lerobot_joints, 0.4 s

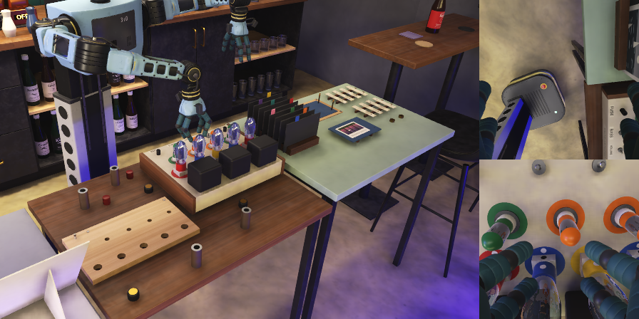R joints 97 16 -109 85 92 -71 -5, 510 -24 161, 12 1 -99, 28 96 4, 43, tips 19 -30 131, 19 30 131, -19 28 131, -19 -28 131. L joints 101 90 -85 117 -83 104 6, 372 400 304, 0 0 -100, 93 -37 0, 112, tips 19 66 131, 19 -66 131, -19 -66 131, -19 66 131. Torso joints 733. Base. Camera 1388 -1096 952, -45 71 -54, 82 57 7
{"right_j1.pos": 96.5, "right_j2.pos": 16.1, "right_j3.pos": -108.9, "right_j4.pos": 84.9, "right_j5.pos": 91.7, "right_j6.pos": -70.5, "right_j7.pos": -4.9, "right_grip.pos": 38, "right_thumb_x.pos": 18.9, "right_thumb_y.pos": -29.6, "right_thumb_z.pos": 130.6, "right_index_x.pos": 18.6, "right_index_y.pos": 29.5, "right_index_z.pos": 130.8, "right_middle_x.pos": -18.6, "right_middle_y.pos": 27.8, "right_middle_z.pos": 130.7, "right_ring_x.pos": -18.6, "right_ring_y.pos": -27.9, "right_ring_z.pos": 130.9, "left_j1.pos": 101.1, "left_j2.pos": 90.3, "left_j3.pos": -85.1, "left_j4.pos": 117.1, "left_j5.pos": -82.6, "left_j6.pos": 104.2, "left_j7.pos": 5.8, "left_grip.pos": 100, "left_thumb_x.pos": 18.6, "left_thumb_y.pos": 66.1, "left_thumb_z.pos": 131.0, "left_index_x.pos": 18.6, "left_index_y.pos": -66.1, "left_index_z.pos": 131.0, "left_middle_x.pos": -18.6, "left_middle_y.pos": -66.1, "left_middle_z.pos": 131.0, "left_ring_x.pos": -18.6, "left_ring_y.pos": 66.1, "left_ring_z.pos": 131.0, "t1.pos": 732.7, "forward.pos": 0.0, "left.pos": 0.0, "turn_left.pos": 0.0}

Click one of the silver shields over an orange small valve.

{"right_j1.pos": 102.7, "right_j2.pos": 34.5, "right_j3.pos": -114.0, "right_j4.pos": 110.7, "right_j5.pos": 86.6, "right_j6.pos": -71.5, "right_j7.pos": 19.6, "right_grip.pos": 39, "right_thumb_x.pos": 18.9, "right_thumb_y.pos": -29.8, "right_thumb_z.pos": 130.6, "right_index_x.pos": 18.6, "right_index_y.pos": 30.0, "right_index_z.pos": 130.6, "right_middle_x.pos": -18.6, "right_middle_y.pos": 29.8, "right_middle_z.pos": 130.7, "right_ring_x.pos": -18.6, "right_ring_y.pos": -28.8, "right_ring_z.pos": 131.0, "left_j1.pos": 101.0, "left_j2.pos": 90.3, "left_j3.pos": -85.2, "left_j4.pos": 117.1, "left_j5.pos": -82.7, "left_j6.pos": 104.0, "left_j7.pos": 5.7, "left_grip.pos": 100, "left_thumb_x.pos": 18.6, "left_thumb_y.pos": 66.1, "left_thumb_z.pos": 131.0, "left_index_x.pos": 18.6, "left_index_y.pos": -66.1, "left_index_z.pos": 131.0, "left_middle_x.pos": -18.6, "left_middle_y.pos": -66.1, "left_middle_z.pos": 131.0, "left_ring_x.pos": -18.6, "left_ring_y.pos": 66.2, "left_ring_z.pos": 131.0, "t1.pos": 733.4, "forward.pos": 0.1, "left.pos": 0.1, "turn_left.pos": 0.0}
